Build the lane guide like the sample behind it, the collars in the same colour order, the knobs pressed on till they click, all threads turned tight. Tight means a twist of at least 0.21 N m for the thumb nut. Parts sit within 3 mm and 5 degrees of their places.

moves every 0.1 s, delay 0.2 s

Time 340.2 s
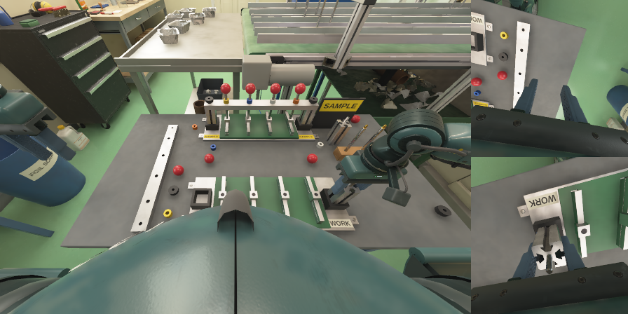C552 R574602300500600501400500499040e634538255 L407567298500600500400500498041e366538241 E500552

hold
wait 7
R500500500500500500518
hold
hold
hold
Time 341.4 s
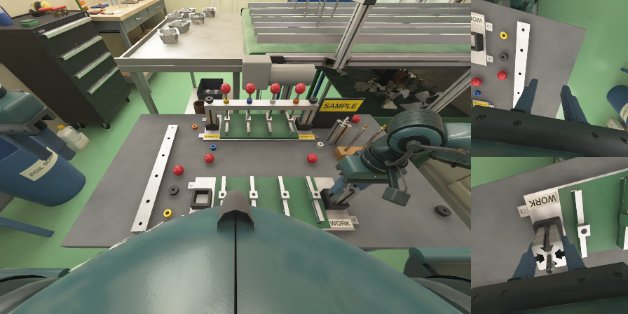C552 R574602300500600500400500499045e634538255 L407567298500600500400500498041e366538241 E500552

hold
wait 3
R500487500500500500505
R500473501
R502459505500503500500
R505452513500509500500
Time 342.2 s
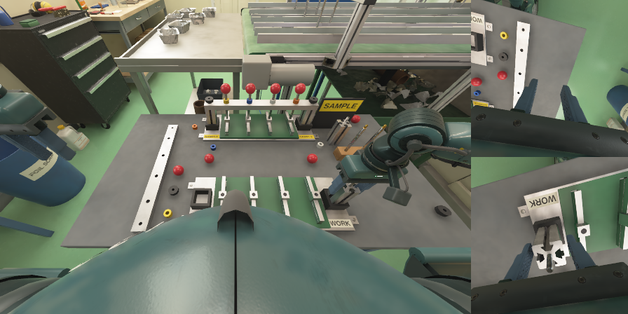C552 R574600300500600500400500499059e634537254 L407567298500600500400500498041e366538241 E500552

R512461531500521500500
R519478548500533500500
R523491557499539500500e491488527
R524496561500540499500
R524498561501540499500
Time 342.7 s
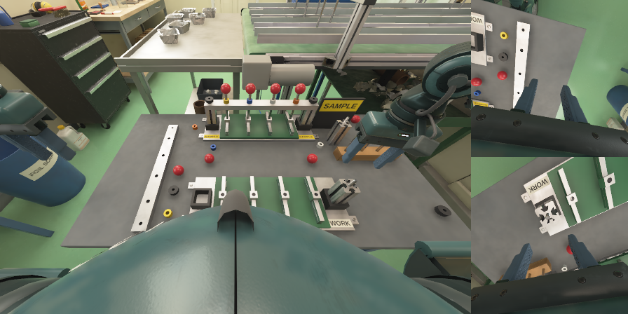C552 R579581312500600501404499527063e632533259 L407567298500600500400500498041e366538241 E500552

R524499561501541499500
R524499561501542500500
R524499560501541500500
R523502557501538499500
R520507552501534499500
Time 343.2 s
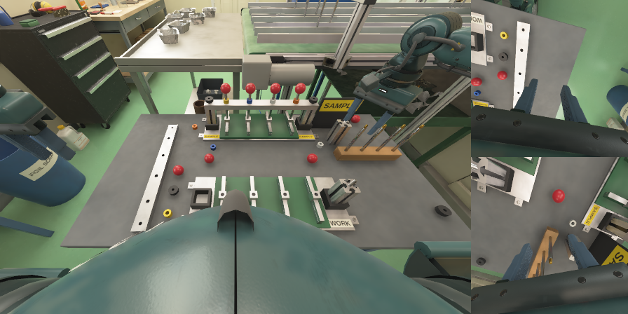C552 R592579348499600500455500589063e621528281 L407567298500600500400500498041e366538241 E500552

R513516534501523499500
R507522517501512499500
R504517505
hold
hold
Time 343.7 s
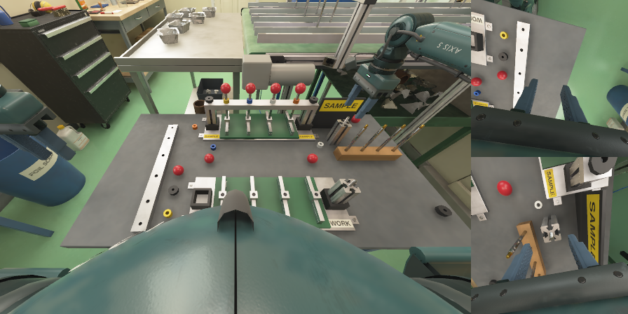C552 R599585366500600500497500600063e612531292 L407567298500600500400500498041e366538241 E500552

hold
R500511501e499499501
R500522500e500504501
R500531500
R501534500
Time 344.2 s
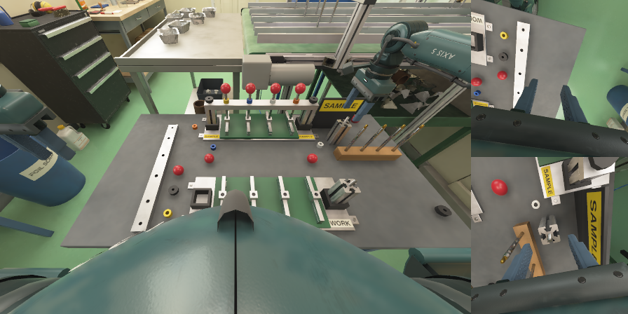C552 R599589366500600501497499600063e612531292 L407567298500600500400500498041e366538241 E500552

R501532500
R500525500
R500514500
R500505500
hold
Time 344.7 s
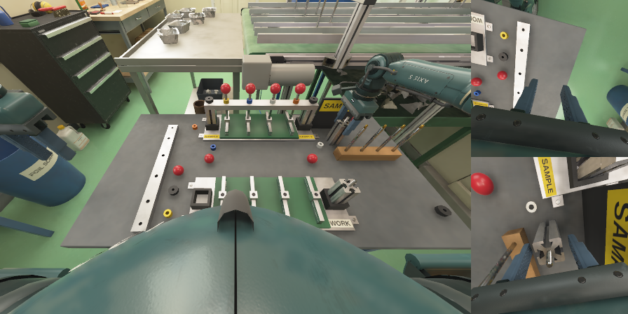C552 R599603366500600501497499600063e611537293 L407567298500600500400500498041e366538241 E500552

hold
R500500500500500500460
R500500500500500500460
R500499500500500500460
R500499500500500500460
R500500500500500500460
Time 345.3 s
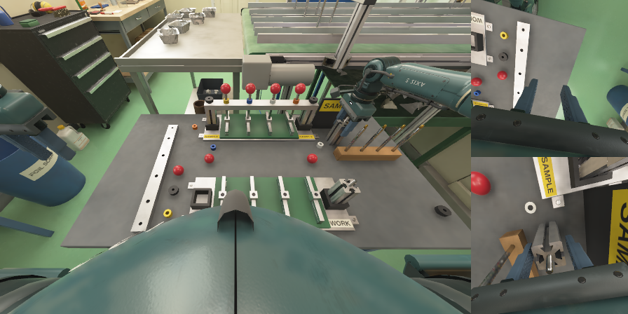C552 R599605367500600501497499600049e611537293 L407567298500600500400500498041e366538241 E500552

hold
R500493500
R499482500
R491471496
R478466488
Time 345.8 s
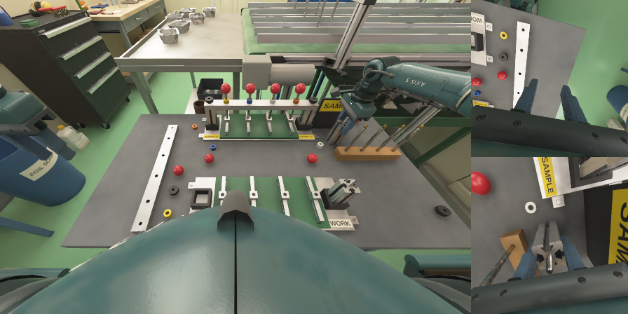C552 R599604366500600501497499600040e611537293 L407567298500600500400500498041e366538241 E500552

R463470481
R452482475
R446494472
R444497471e498493501
R443497471e494492505
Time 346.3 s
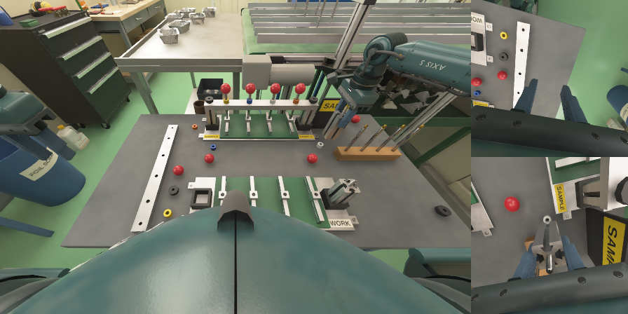C552 R585590359501600501497499600040e614531289 L407567298500600500400500498041e366538241 E500552

R444497471499501500500e491493508
R443498471e487494512
R444498471
R444497471500500501500
R444497471
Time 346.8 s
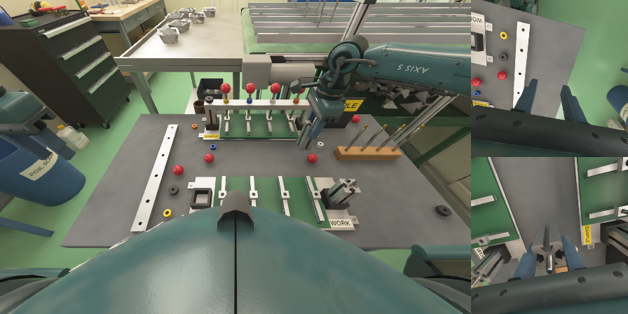C552 R553589341501600501497499600040e609527294 L407567298500600500400500498041e366538241 E500552

R444497471
R444497471e466491521
R444497471e461491521
R445497471500501500500e457492520
R445497471e454494518
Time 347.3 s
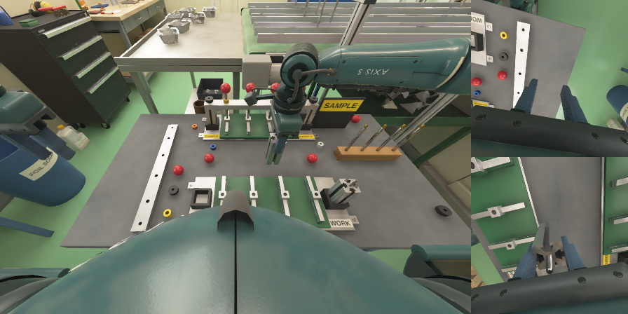C552 R523587325500600501497499600040e592523305 L407567298500600500400500498041e366538241 E500552

R444497472e451493515
R444497472
R444497471
R446500471
R450504474
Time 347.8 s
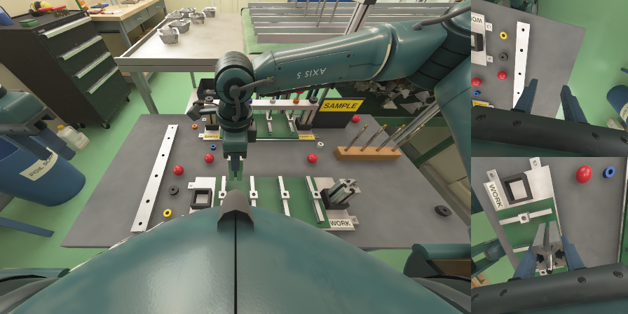C552 R497586311501600501498499600040e570520311 L407567298500600500400500498041e366538241 E500552

R462510480499501501500
R479518489
R494517497
R499509500
hold
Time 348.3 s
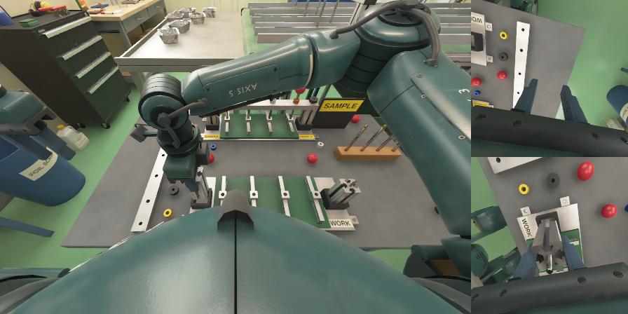C552 R474592298500600500499500600040e547524312 L407567298500600500400500498041e366538241 E500552

hold
hold
R501500500
R501502500
R500504500
R500505500
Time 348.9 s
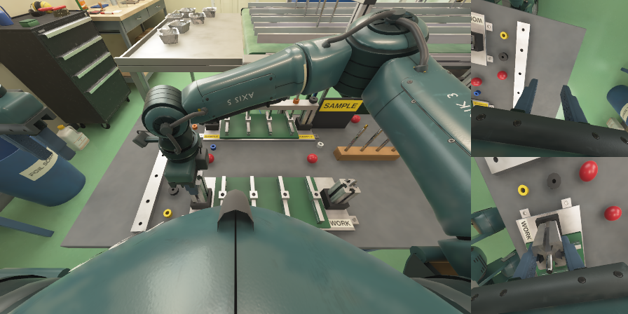C552 R474593298500600500499500600040e547524312 L407567298500600500400500498041e366538241 E500552

R500505500
R500505500
R500505500
R500505499
R500505500
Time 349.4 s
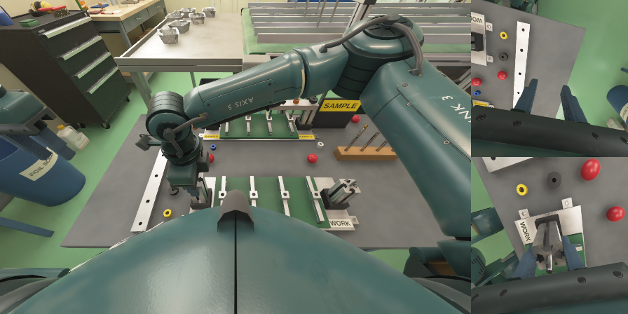C552 R474596298500600500499500600040e546525312 L407567298500600500400500498041e366538241 E500552

R500505500
R500506500
R500506500
R500505500
R500505500
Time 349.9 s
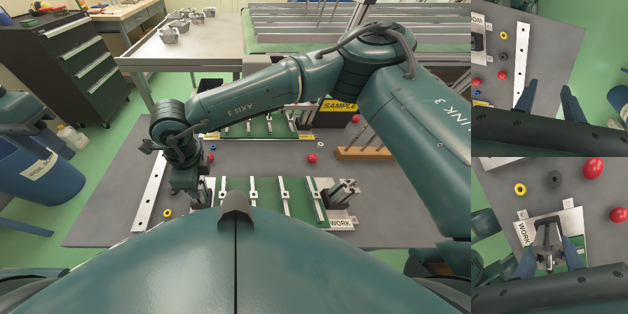C552 R474599298500600500499500600040e546527312 L407567298500600500400500498041e366538241 E500552

R500505500
R500505500
R500504500
R500502500
hold
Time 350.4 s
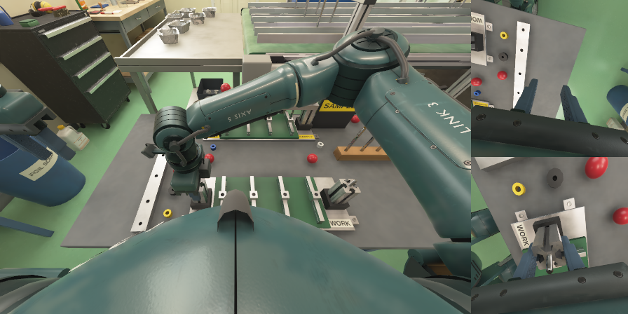C552 R474602298500600500499500600040e546529312 L407567298500600500400500498041e366538241 E500552

R500501500500499500500
hold
hold
R500500500
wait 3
R500500500500500500518
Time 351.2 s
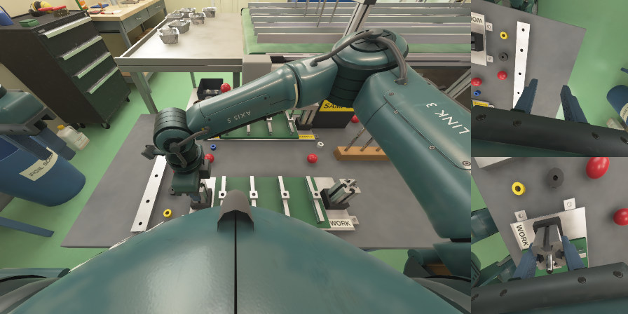C552 R474602298500600500498500600040e545529312 L407567298500600500400500498041e366538241 E500552

hold
hold
hold
hold
hold
hold
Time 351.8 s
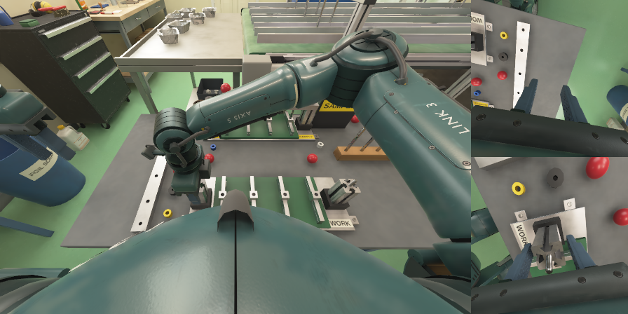C552 R474602298500600500498500600058e545529312 L407567298500600500400500498041e366538241 E500552

hold
R500488500 L505509506500500500522
R502475500 L511519513
R508463500500498500500 L517529520
R518458499500496500500 L521536526500499500500
R536467496500492500500 L525541529
R553483494500489500500 L526543531
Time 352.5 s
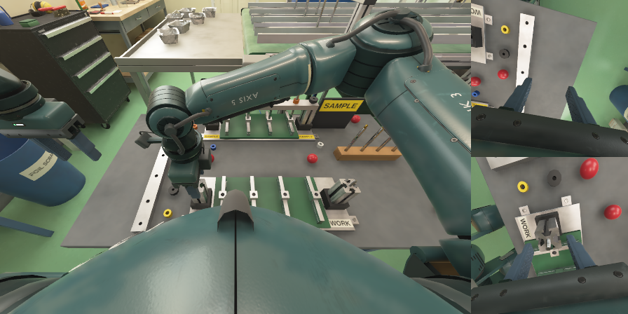C552 R478588298500600501495499600058e551521312 L413578306500600499400500497063e368541250 E500552

R562490493499487500500 L527545532
R562492493499486500500 L527544532500499500500
R562492493500486499500 L525542530
R562492493500486499500e563500475 L522538526501499500500e518516527
R562492493500486499500e565502468 L516532519
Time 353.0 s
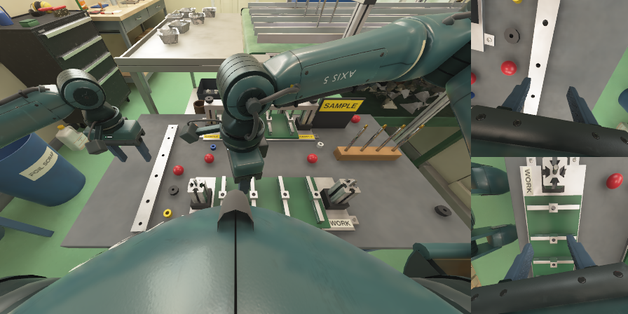C552 R509581295500600501473499596058e583519307 L427602323500600498400500496063e376552269 E500552

R562492493499487499500e564507461 L509523512
R562492493499487499500e562511453 L504513505
R562492493500486499500e558514445
R562492492500486500500e553518436
R563491493500486500500e545519429
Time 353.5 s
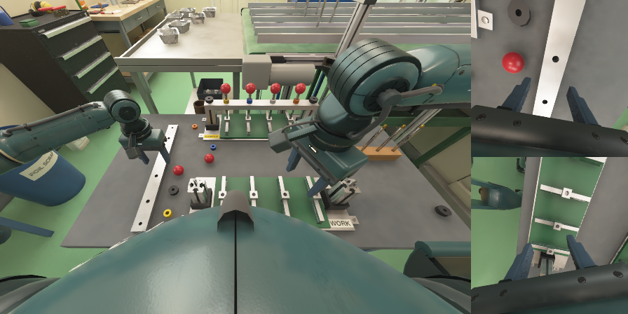C552 R538577293500600501452499588058e610522291 L431612329500600499400500496063e380556275 E500552

R564492493499486499500
R564492493499486499500
R562491493500486499500
R563491493500486499500
R563492494500487499500
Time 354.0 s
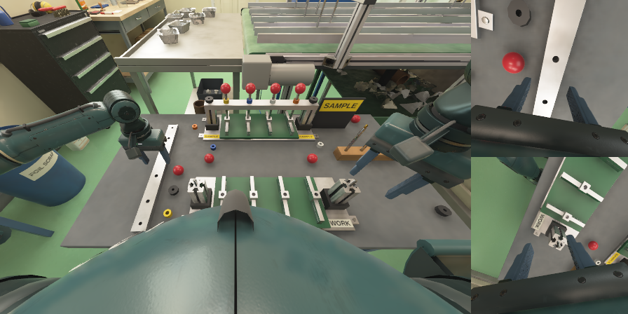C552 R572572289499600501431499573058e633533255 L431612329500600500400500496063e380556275 E500552

R562492494499487499500
R559492494499487499500
R555493494500488499500
R545495495500491499500e496502477
R532496497500493499500e497495485
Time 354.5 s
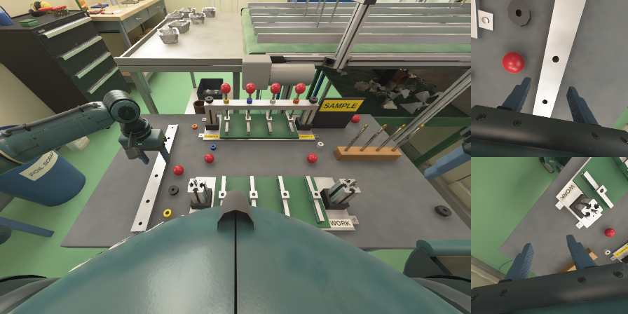C552 R603568286499600501416499554058e635542226 L431612329500600500400500496063e380556275 E500552

R518498499
hold
hold
hold
hold
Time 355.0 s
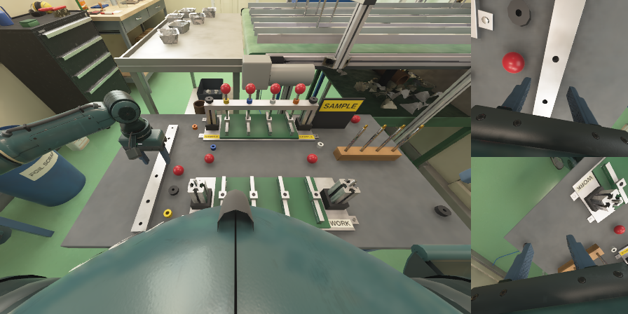C552 R615567285500600501412500547058e634542219 L431612329500600500400500496063e380556275 E500552

hold
L500509500
L500518500
L499522500
L499520500500499500500
L500512500
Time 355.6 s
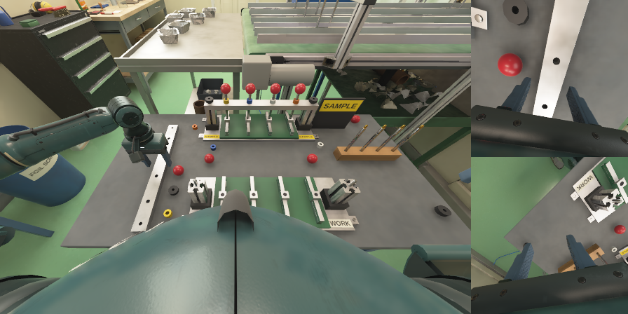C552 R615567285500600501412500547058e634542219 L431618329500600499400500496063e380558275 E500552

L500504500
hold
hold
L500500500500500500460
L500500500500500500460
L500500500500500500460
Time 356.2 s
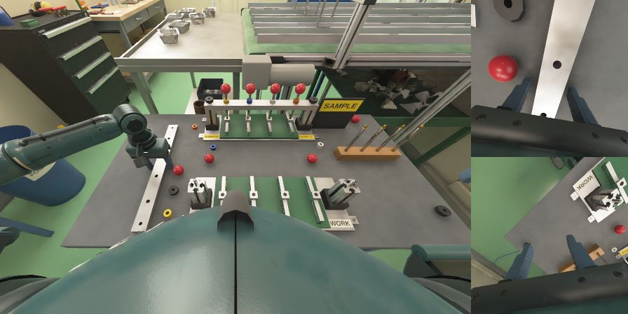C552 R615567285500600501412500547058e634542219 L431621329500600500400500495062e381560274 E500552

L500500500500500500460
L500500500500500500460
hold
L500498500
L500487500
L500473500
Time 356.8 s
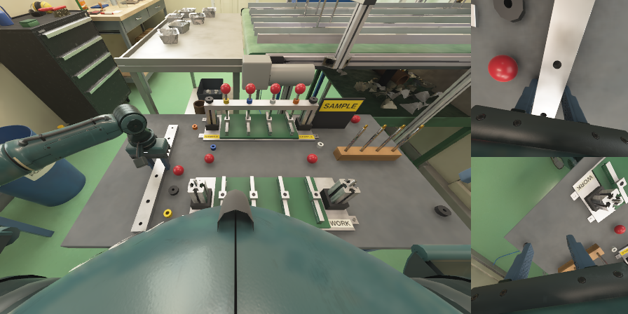C552 R615567285500600501412500547058e634542219 L431621329500600500400500495040e381560274 E500552

L501453502
L502439501
L503432501501501500500
L506434498501503500500
L521441493501510500500e508480516
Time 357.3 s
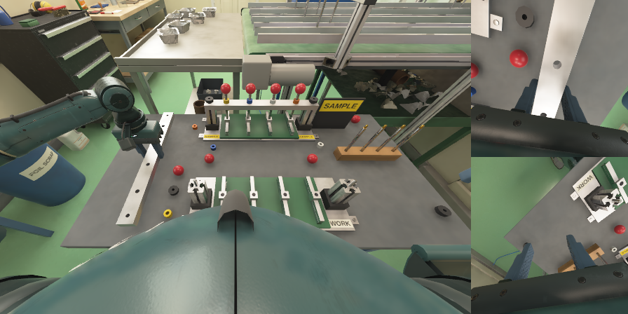C552 R615566285500600501412500547058e634542219 L431601329500600499400500495040e380554275 E500552

L537453488501518500500e515476523
L551472483500525500500e520473527
L558489480500529500500e525480529
L562498478500531500500
L563500478500531499500e538492533
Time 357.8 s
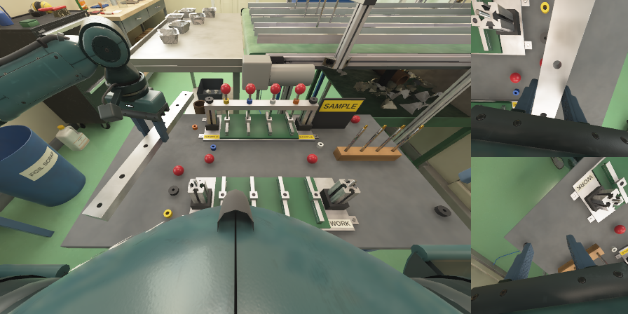C552 R615566285500600501412500547058e634542219 L448579323500600499403500524040e385542285 E500552

L562501478500531499500e541490530
R500500499 L562501478500531499500e547492529
L562501478500530500500e552496527
Re500499500 L563500478500530500500e559499525
L563501478500530499500e561500519
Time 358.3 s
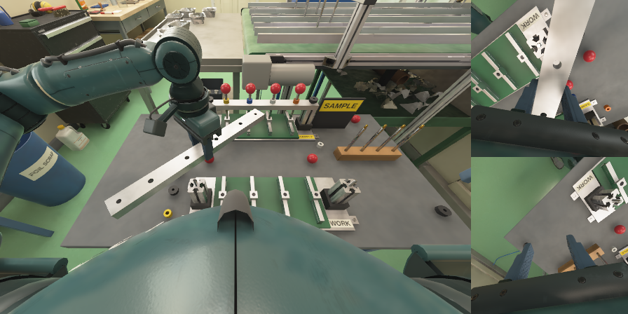C552 R615566285500600501412500547058e634542219 L485580311499600499437500578040e412537305 E500552

L562500478500530499500e561499513
L559501479500529499500e559500508
L555501481500526499500e556500502
L541505486500519499500e540501500
L524507492500511499500e523502498
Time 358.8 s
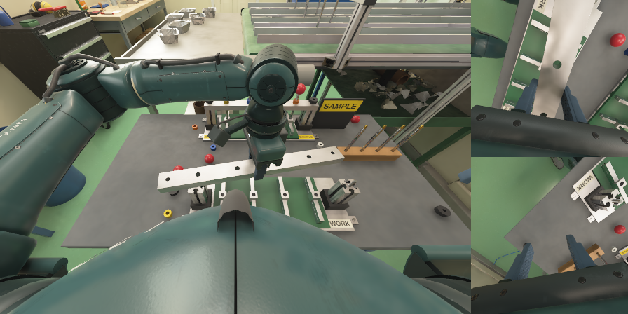C552 R615567285500600501412500547058e634542219 L514582302499600499483501599040e438539312 E500552

L511504497500505499500e510501499
L503501500500501499500e502502500
Le499500500
hold
hold
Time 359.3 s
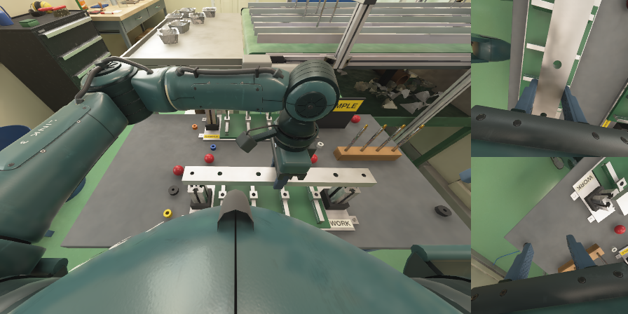C552 R615566285500600501412500547058e634542219 L524585299500600499498501600040e450539311 E500552

L500499500
L500500500
L500502500
L500502500
L500503499
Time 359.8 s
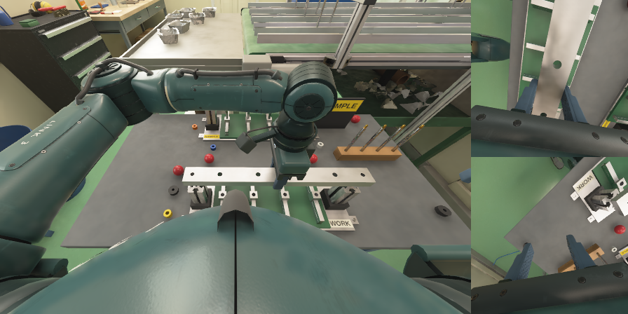C552 R615566285500600501412500547058e634542219 L524586299500600499498501600040e450539311 E500552

L500503499
L500503499
L500503500
L500503500
L500503500
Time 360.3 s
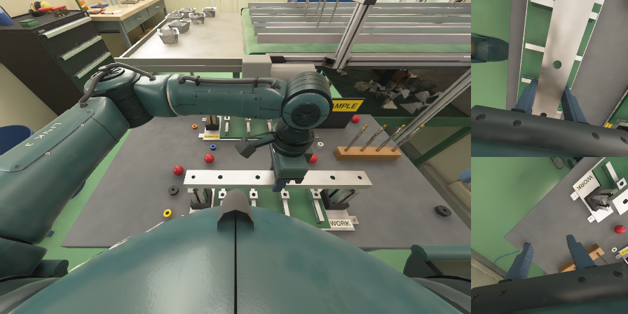C552 R615566285500600501412500547058e634542219 L524589299500600499498501600040e450541311 E500552

L500503500
L500503500
L500503500
L500503500
L499503499
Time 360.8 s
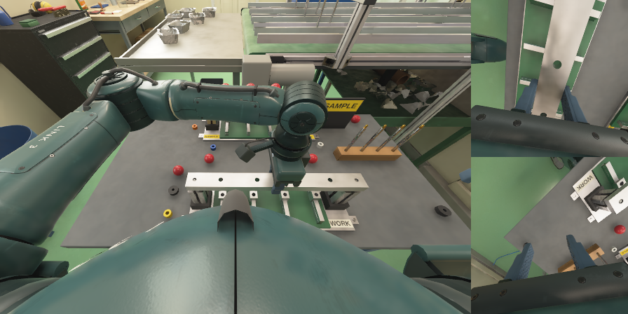C552 R615566285500600501412500547058e634542219 L524592299500600499498501600040e450543311 E500552

L499502499
hold
hold
L500497500
hold
hold
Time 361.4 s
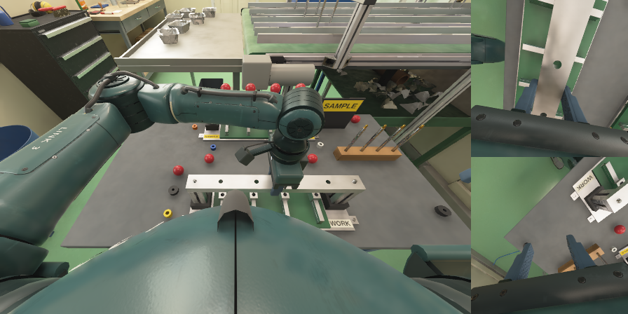C552 R615566285500600501412500547058e634542219 L523594299500600499498501600040e450544311 E500552

hold
L500500500500500500518
hold
hold
hold
hold
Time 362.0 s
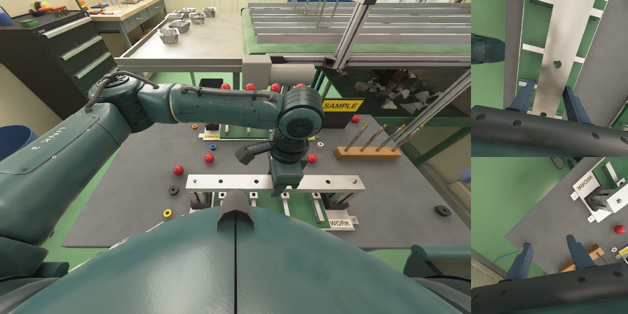C552 R615566285500600501412500547058e634542219 L524594299500600499498501600057e450544312 E500552

hold
L499488499
L495476500
L477475503
L457481505
L442490507
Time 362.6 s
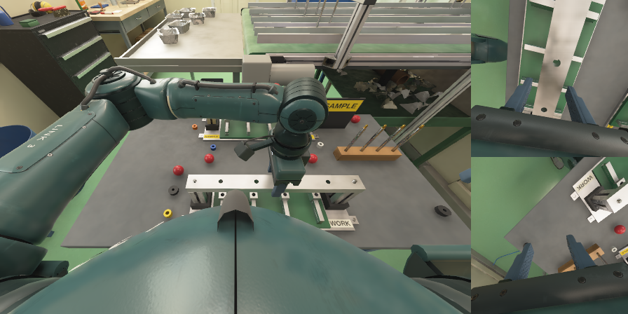C552 R615567285500600501412500547058e634542219 L522587299500600499498501600058e446541312 E500552

L437498507
L436501507
L434501508
L434501508
L435502507e437501465
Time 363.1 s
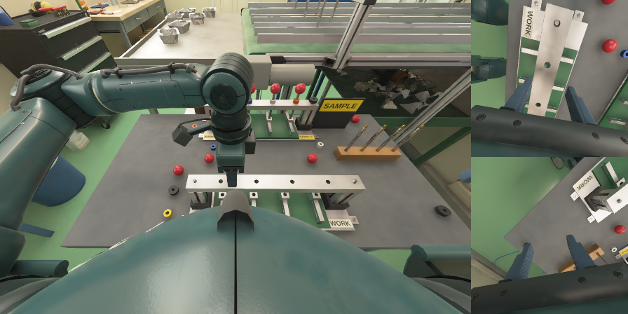C552 R615566285500600501412500547058e634542219 L490584302501600499498501600058e413542305 E500552

L436504507500499501500e441500459
L438508507e448501455
L449523506
L462538504
L479547503
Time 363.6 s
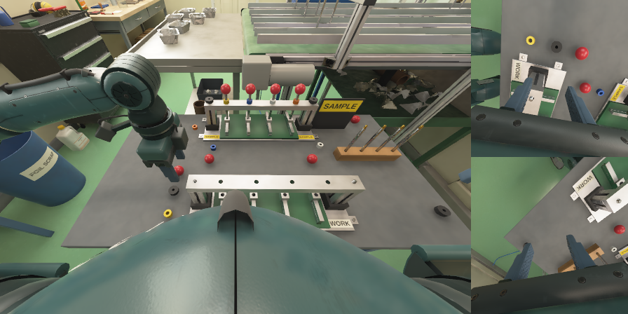C552 R615567285500600501412500547058e634542219 L460586305500600500497500600058e388543288 E500552

L491548501
L498541500
L500531500
L500516500
L500505500
